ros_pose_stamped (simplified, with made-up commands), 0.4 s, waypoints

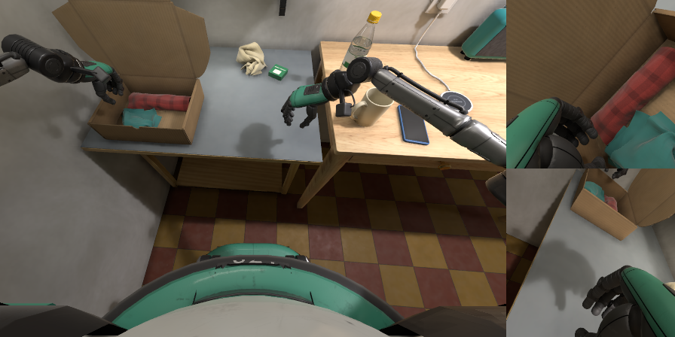R 523 -131 80, 1 1 -100, 34 94 1, 24, tips 15 27 124, 21 67 125, 4 66 125, -13 67 122, -28 69 110. L 593 426 117, 2 18 -98, -99 14 0, 24, tips 16 -30 123, 21 -69 125, 4 -69 125, -12 -73 122, -28 -75 109. Base. Head 0 55. Camera 129 0 542, 45 0 -89, 0 -100 0
right_pose: {position: {x: 0.5230, y: -0.1313, z: 0.0800}, orientation: {x: 0.174, y: 0.985, z: 0.003, w: 0.002}}
right_gripper: {position: 0.0243}
right_thumb: {thumb_x: 0.0153, thumb_y: 0.0271, thumb_z: 0.1240}
right_index: {index_x: 0.0210, index_y: 0.0667, index_z: 0.1252}
right_middle: {middle_x: 0.0040, middle_y: 0.0661, middle_z: 0.1252}
right_ring: {ring_x: -0.0127, ring_y: 0.0666, ring_z: 0.1220}
right_little: {little_x: -0.0275, little_y: 0.0691, little_z: 0.1095}
left_pose: {position: {x: 0.5932, y: 0.4259, z: 0.1167}, orientation: {x: -0.654, y: 0.751, z: 0.061, w: 0.069}}
left_gripper: {position: 0.0240}
left_thumb: {thumb_x: 0.0158, thumb_y: -0.0302, thumb_z: 0.1226}
left_index: {index_x: 0.0209, index_y: -0.0692, index_z: 0.1246}
left_middle: {middle_x: 0.0041, middle_y: -0.0692, middle_z: 0.1246}
left_ring: {ring_x: -0.0124, ring_y: -0.0729, ring_z: 0.1220}
left_little: {little_x: -0.0278, little_y: -0.0749, little_z: 0.1093}
base: {forward: 0.0000, left: 0.0000, turn_left: 0.000}
head: {pan: 0.001, tilt: 0.959}

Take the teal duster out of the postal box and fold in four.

right_pose: {position: {x: 0.5230, y: -0.1314, z: 0.0801}, orientation: {x: 0.173, y: 0.985, z: 0.004, w: 0.002}}
right_gripper: {position: 0.0246}
right_thumb: {thumb_x: 0.0152, thumb_y: 0.0266, thumb_z: 0.1239}
right_index: {index_x: 0.0209, index_y: 0.0672, index_z: 0.1246}
right_middle: {middle_x: 0.0040, middle_y: 0.0659, middle_z: 0.1252}
right_ring: {ring_x: -0.0125, ring_y: 0.0669, ring_z: 0.1228}
right_little: {little_x: -0.0275, little_y: 0.0692, little_z: 0.1095}
left_pose: {position: {x: 0.6059, y: 0.4440, z: 0.0586}, orientation: {x: -0.676, y: 0.717, z: 0.116, w: 0.127}}
left_gripper: {position: 0.0359}
left_thumb: {thumb_x: 0.0153, thumb_y: -0.0217, thumb_z: 0.1237}
left_index: {index_x: 0.0209, index_y: -0.0723, index_z: 0.1251}
left_middle: {middle_x: 0.0041, middle_y: -0.0725, middle_z: 0.1252}
left_ring: {ring_x: -0.0124, ring_y: -0.0727, ring_z: 0.1220}
left_little: {little_x: -0.0277, little_y: -0.0746, little_z: 0.1093}
